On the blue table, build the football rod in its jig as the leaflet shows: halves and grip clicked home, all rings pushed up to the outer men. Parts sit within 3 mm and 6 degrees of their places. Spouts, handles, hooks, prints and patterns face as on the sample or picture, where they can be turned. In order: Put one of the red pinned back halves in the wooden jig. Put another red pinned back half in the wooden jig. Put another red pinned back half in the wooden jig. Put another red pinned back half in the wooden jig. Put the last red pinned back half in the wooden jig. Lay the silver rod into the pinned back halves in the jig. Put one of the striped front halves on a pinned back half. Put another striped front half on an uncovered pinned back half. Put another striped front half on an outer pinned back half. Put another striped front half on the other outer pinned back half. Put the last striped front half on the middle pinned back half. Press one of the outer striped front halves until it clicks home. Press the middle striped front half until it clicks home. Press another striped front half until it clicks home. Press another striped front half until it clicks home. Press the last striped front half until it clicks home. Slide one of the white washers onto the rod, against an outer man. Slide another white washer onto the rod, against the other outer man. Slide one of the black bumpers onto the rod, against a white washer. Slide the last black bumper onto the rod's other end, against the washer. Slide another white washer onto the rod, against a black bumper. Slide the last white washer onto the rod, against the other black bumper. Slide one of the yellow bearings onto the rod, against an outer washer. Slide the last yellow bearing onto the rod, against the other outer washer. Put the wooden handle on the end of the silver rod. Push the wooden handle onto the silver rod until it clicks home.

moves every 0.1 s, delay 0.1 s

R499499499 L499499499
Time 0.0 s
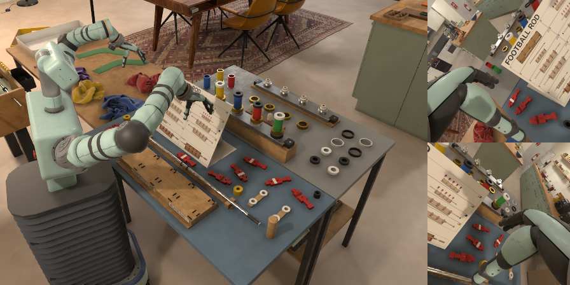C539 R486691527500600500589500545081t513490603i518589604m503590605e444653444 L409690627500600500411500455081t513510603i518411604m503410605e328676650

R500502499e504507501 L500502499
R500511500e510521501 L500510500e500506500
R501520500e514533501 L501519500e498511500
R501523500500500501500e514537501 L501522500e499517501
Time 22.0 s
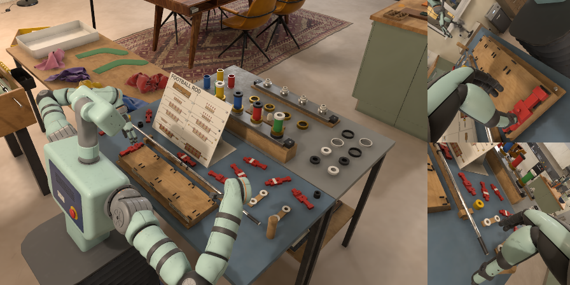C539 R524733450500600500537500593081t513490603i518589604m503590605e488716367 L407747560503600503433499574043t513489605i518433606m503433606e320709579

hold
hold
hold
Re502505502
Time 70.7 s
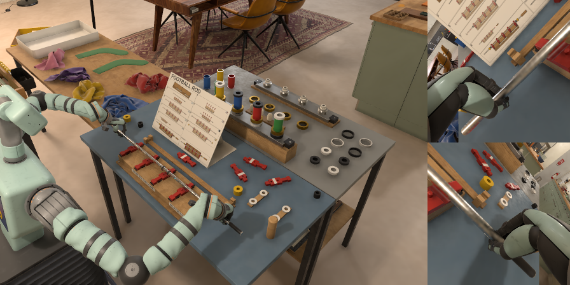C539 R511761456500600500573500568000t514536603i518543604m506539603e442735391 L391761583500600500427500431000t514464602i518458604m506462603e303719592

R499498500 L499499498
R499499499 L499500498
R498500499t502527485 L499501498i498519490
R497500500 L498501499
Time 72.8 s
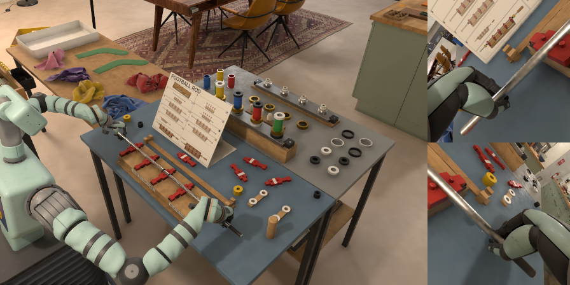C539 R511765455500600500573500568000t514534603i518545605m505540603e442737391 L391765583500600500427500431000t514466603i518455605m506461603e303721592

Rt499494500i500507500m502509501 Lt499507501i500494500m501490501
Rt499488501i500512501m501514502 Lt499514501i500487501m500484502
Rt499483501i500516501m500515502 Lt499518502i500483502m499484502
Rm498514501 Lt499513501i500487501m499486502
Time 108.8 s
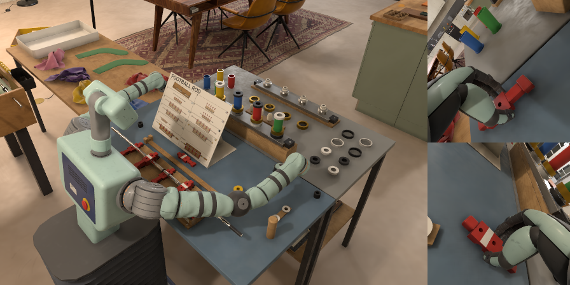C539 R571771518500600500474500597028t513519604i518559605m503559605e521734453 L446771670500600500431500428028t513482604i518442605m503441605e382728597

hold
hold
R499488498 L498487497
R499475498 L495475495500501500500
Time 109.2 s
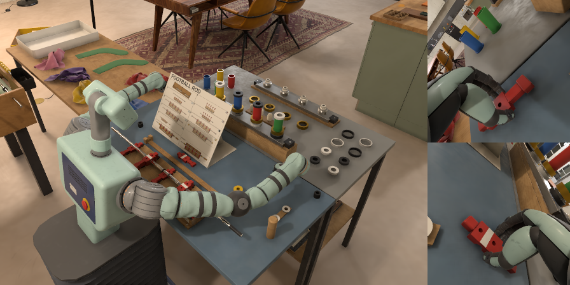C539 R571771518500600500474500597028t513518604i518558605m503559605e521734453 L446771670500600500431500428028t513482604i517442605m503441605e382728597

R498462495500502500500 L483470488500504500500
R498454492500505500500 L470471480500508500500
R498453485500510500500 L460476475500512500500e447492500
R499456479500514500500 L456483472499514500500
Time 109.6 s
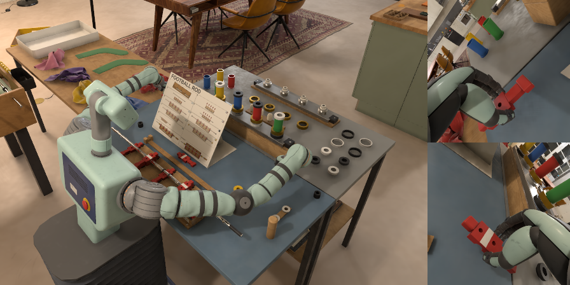C539 R571757517500600500477500597028t513518604i518558605m503559605e523729450 L439761666500600501426500432028t513482604i517442605m503441605e369725599

R500466475500517500500 L455486470499515500500
R500476474500518500500 L456486469499515500500
R501484474500518500500 L459485466499516500500
R501488474501518500500 L464485462499518500500
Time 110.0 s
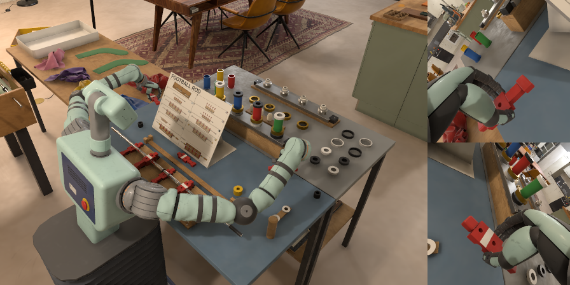C539 R571742507501600500502500600028t513518604i518558605m503559605e525726437 L420754653500600501414500450028t513482604i517442605m503441605e344720595

R500491474501518500500 L473486457499519500500t500489498
R500493474500518501500 L483486453498519500500
R501495474500518501500 L497487451498518500500
R501496475500518500500 L508489450499518500500
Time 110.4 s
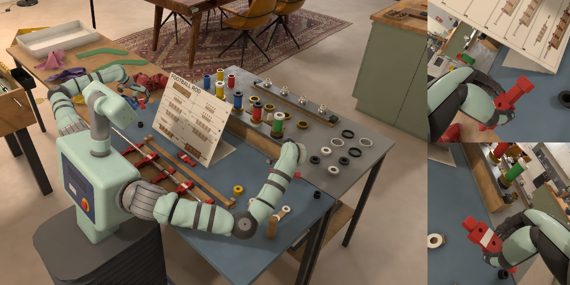C539 R571738496500600500530500596028t513518604i518558605m503559605e523725423 L409749635500600501403500475028t512482604i517442605m503441605e327708587

R501498476500517500500 L518491451499517500500
R500499477500515500500 L526492454499515500500
R500499482500512500500 L531493457499513500500
R500498488500508500500 L534494458499513499500
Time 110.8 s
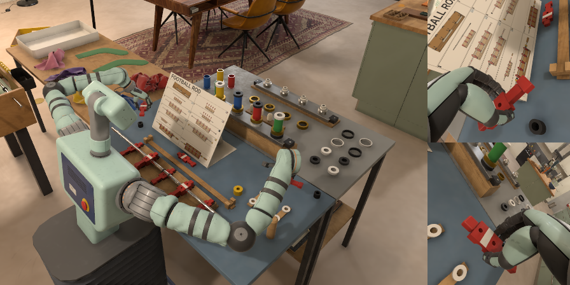C539 R571737485500600500553499585028t513518604i518558605m503559605e520722411 L416745614499600501400499499028t512482604i517442605m503441605e327704586

R499498494499504500500 L536494459499512499500
R499498498 L537494460499512499500
R499498499500500500500 L537494460500512499500
L536495460500512499500
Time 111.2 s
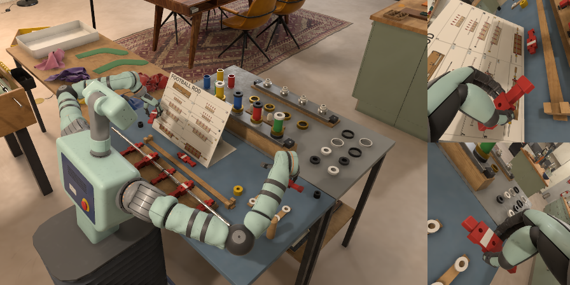C539 R571737482500600499560500580028t513518604i518558605m503559605e519721408 L432743597499600500402499518028t512482604i517442605m503441605e338713593

Rt499510499i500493499 L534495461500511499500
L532495464499510500500
L524495473499508500500
L516496481500505499500
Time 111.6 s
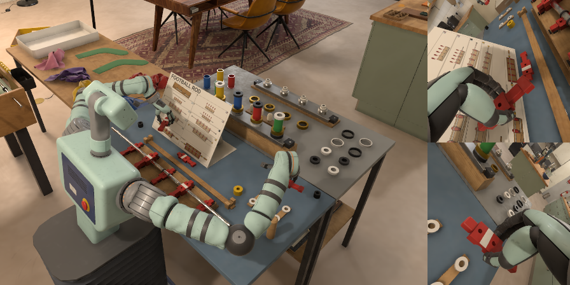C539 R571737482500600500560500580028t512518604i518558605m503559605e519721407 L447742580499600500406499534028t512482604i517442605m503441605e357718599

Rt502511498 L507498490500503499500
hold
hold
hold
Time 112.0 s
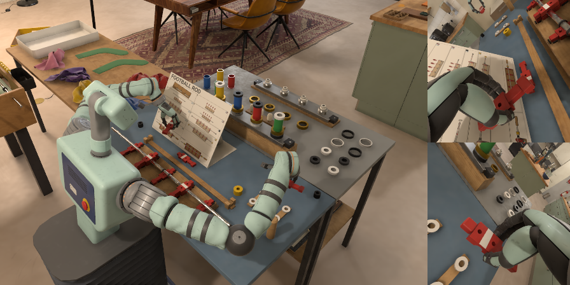C539 R571737482500600500560500580028t512518605i518558605m503559605e519721407 L452741575499600500408499539028t512482604i517442605m503441605e363719599

L499498500
hold
R500499500
hold
hold
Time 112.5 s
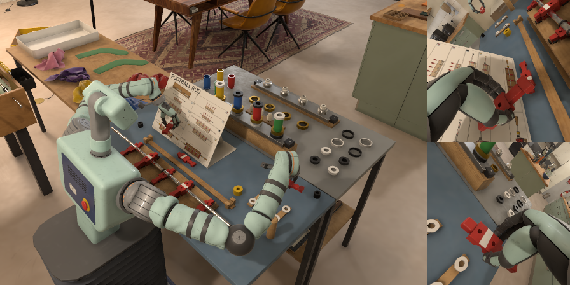C539 R572737482500600500560500580028t512518605i518558605m503559605e519721408 L452741575500600500408500539028t512482604i517442605m503441605e363719599

hold
B499502500
B495509500
B490518500
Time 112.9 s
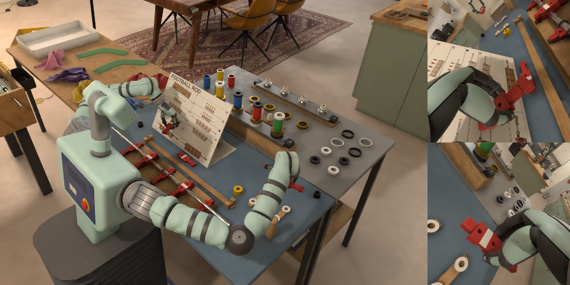C539 R571738482500600500560500580028t512518605i518558605m503559605e519721408 L452741575499600500408499539028t512482604i517442605m503441605e363719600

B484527500
B480535501
B475543501
B472548501
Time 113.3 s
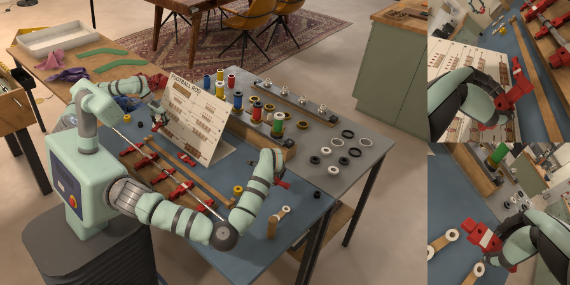C539 R557737487500600500559500580028t512518605i518558605m503559605e507721411 L436741580500600500408500539028t512482604i517442605m503441605e350719603

B470553501
B468556501
B467557500
B467557500
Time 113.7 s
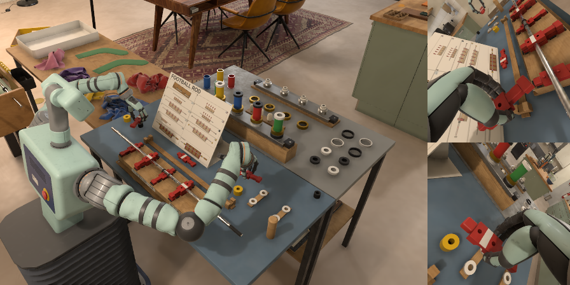C539 R531738496500600500559500581028t512518605i518558605m503559605e482721420 L410741588500600500408500539028t512482604i517442605m503441605e325719611

B468555501
B470551501
B473546501
B477540501
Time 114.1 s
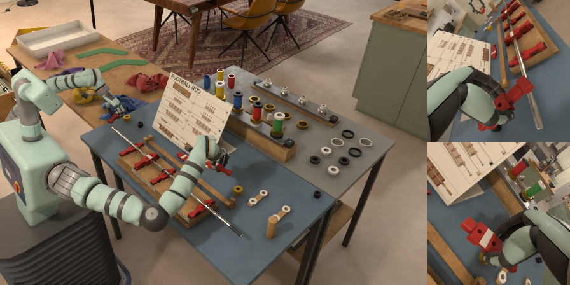C539 R504737504501600500559500581028t512518605i518558605m503559605e455721428 L383741596500600500408500539028t512482604i517442605m503441605e298719619

B481533501
Rt503511497 B486524500
B492515500
B497506500
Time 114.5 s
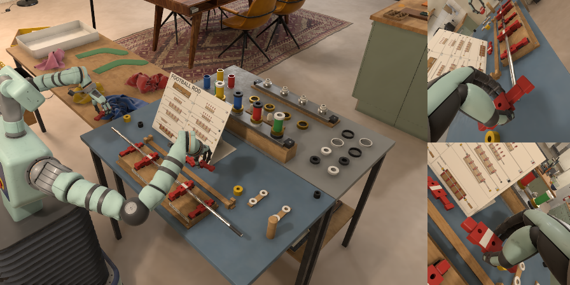C539 R489737509501600499559500581028t513518604i518558605m503559605e439721433 L368741601500600500408500538028t512482604i517442605m503441605e281719624

hold
Rt500510498
R499498498
hold
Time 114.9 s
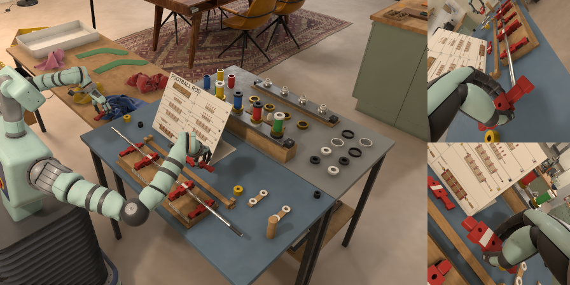C539 R490738509500600500559500581028t514518604i518558606m503559605e437721434 L369741601499600500408499538028t512482604i517442605m503441605e280719624

hold
hold
hold
hold
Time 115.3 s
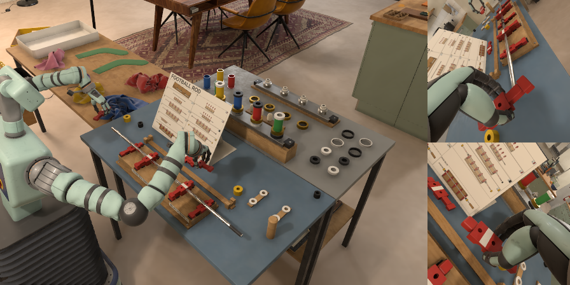C539 R489737509500600500559500581028t513518604i518558606m503559605e437721434 L368741601500600500408500538028t512482604i517442605m503441605e279719624

R499500496500504500500 L506499492500502500500
R498501493500508500500 L514501483500505500500
R499503490500512500500 L523503474500508500500
R500504488500515500500 L530503467500509500500
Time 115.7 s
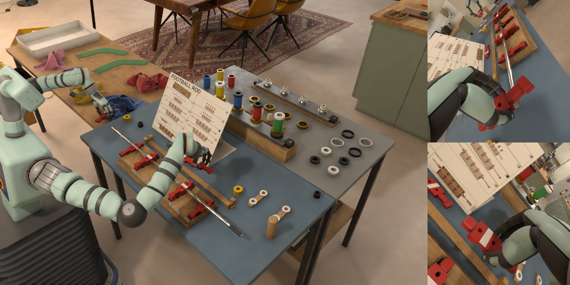C539 R489738507500600500566500576028t513518604i518558606m503559605e436720432 L373742596499600500410500543028t512482604i517442605m503441605e284720625

R500505486500517500500 L533504464500510499500
R499505486500518500500 L534504463500511499500
R498505487500518500500 L533505463500511499500
R499504487500518500500 L532506464500510499500
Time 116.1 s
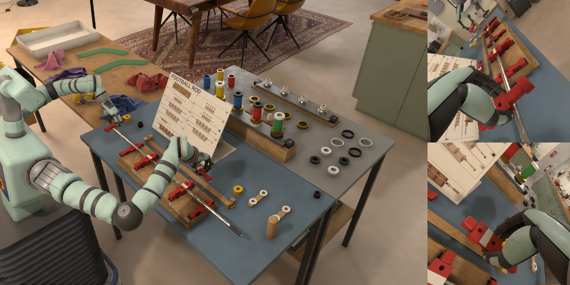C539 R489741501500600500583500556028t513518604i518558606m503559605e434717427 L388744580499600500418499557028t512482604i517442605m503441605e304723622

R499505487500518500500 L530507466500510499500e542511481
R499504487500518500500 L528509469500509499500e538512480
R498504487500518500500t499510498 L524512473500508499500e531512481
R498504488500517500500 L520514477500507499500
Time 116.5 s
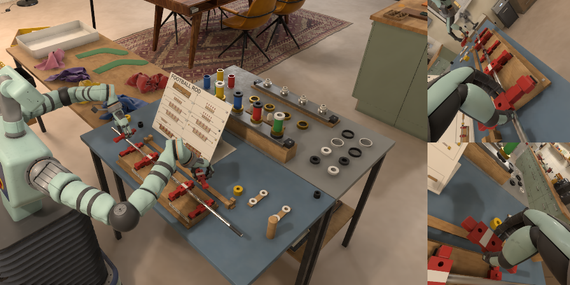C539 R489744496500600500595500531028t513518604i518558606m503559605e432714423 L401749565499600500427499568028t512482604i517442605m503441605e322727615

R499503488500517499500 L513515484499505499500
R499504488500518499500 L507515492
R498504488500518500500 L502509497
R498504489499518500500
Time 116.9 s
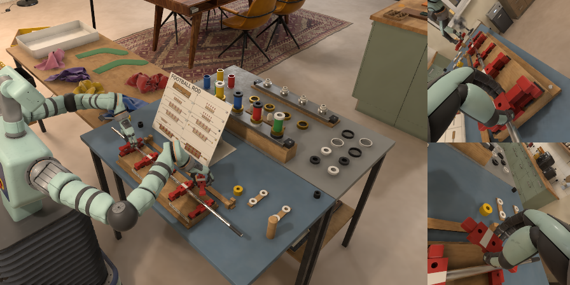C539 R490747490500600500600500504028t512518604i518558606m503559605e431711422 L407756559500600500431500573028t512482604i517442605m503441605e330732609

R499504488499518500500
R499504488500518500500
R499504487500518500500
R499504487500518500500
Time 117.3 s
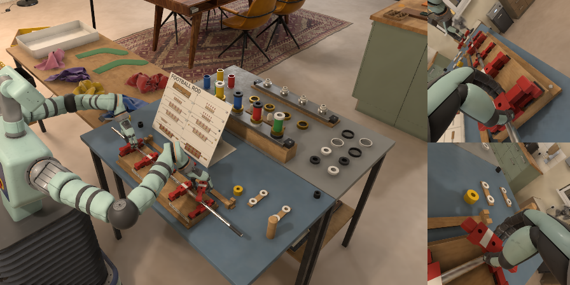C539 R490750485500600500597500477028t512518604i518558606m503559605e432710423 L407756559500600500431500573028t512482604i517442605m503441605e330732609

R499504488500518500500
R498505488500518500500
R499505487500518500500
R499505486499518500500
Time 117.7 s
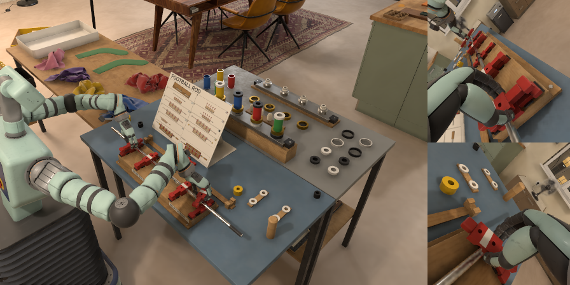C539 R490753479500600500587500451028t512518604i518558606m503559605e433710424 L407756559500600500431500573028t512482604i517442605m503441605e330732609

R499504487499517500500t502510498i499493498
R499504488500515500500
R499503491500512500500
R498501493500508499500
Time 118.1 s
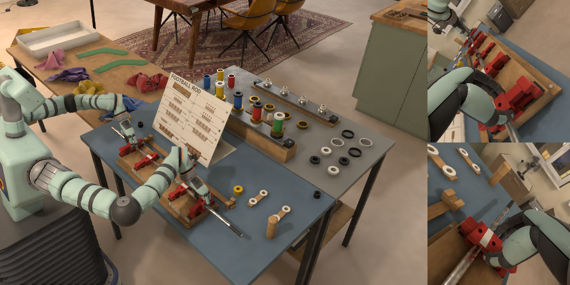C539 R490756474500600500573500431028t513518604i518558605m503559605e433710426 L407756559500600500431500573028t512482604i517442605m503441605e330732609

R498500496500504499500
hold
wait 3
R498497501 L498499501
hold
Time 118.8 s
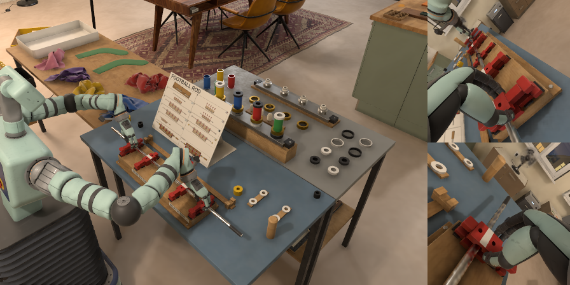C539 R490756473500600500569500427028t513518604i518558605m503559605e434710426 L407756559500600500431500572028t512482604i517442605m503441605e330732609

L498498501
R498498500
Rt500510498
hold
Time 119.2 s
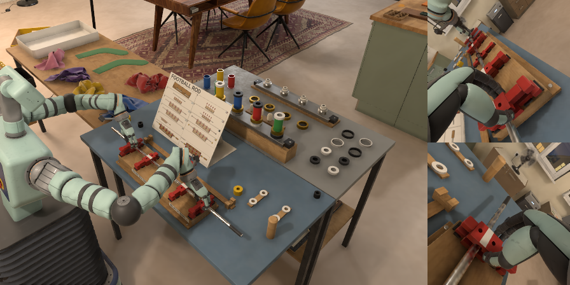C539 R490756473500600500569500427028t513518604i518558605m503559605e434710426 L407756560500600500431500573028t512482604i517442605m503441605e329732609

L498499499501500500500
R497499499 L498501498
R497501499 L498502498501500499500
R498501499 L498501499
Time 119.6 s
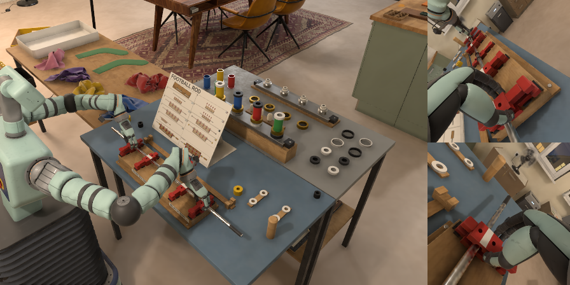C539 R489757473500600500569500427028t513518604i518558605m503559605e433710426 L407757559500600501431500573028t512482604i517442605m503441605e330733609

R498501500 L498501500
R498501500 L498502500
R499501500 L498502500
R499501500 L498502500
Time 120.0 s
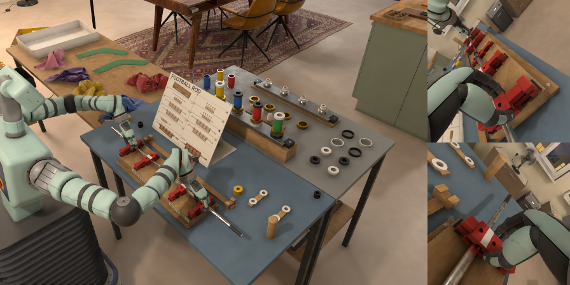C539 R489758473500600500569500427028t513518604i518558605m503559605e433710426 L407758559501600501431500572028t512482604i517442605m503441605e329733609

R498501500 L499501500
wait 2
Rt500508499i500494499m500497499 Lt501492499i500506499
Rt500503500i500498500m500499500 Lt500497500i500502500m500501500
Rt500499500i500501500m500501500 Lt500501500i500499500m500499500
Rt500499500i500501500m500502500 Lt500501500m500498500
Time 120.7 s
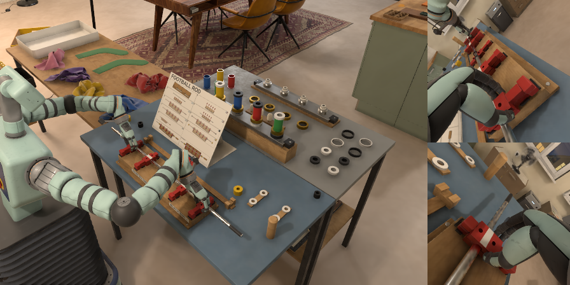C539 R489759473500600500569500427029t513518604i518559605m503559605e433711426 L407759559501600501431500573029t512483604i518442605m503441605e329734608

Rt500498500i500502500m500502500 Lt500502500i500498500m500498500
Rt500498500i500502500m500503500 Lt500502500i500497500m500497500
Rt500494500i500507500m500506500 L498499500t500506500i500493500m500494500
Rt500496500 Lt501504500
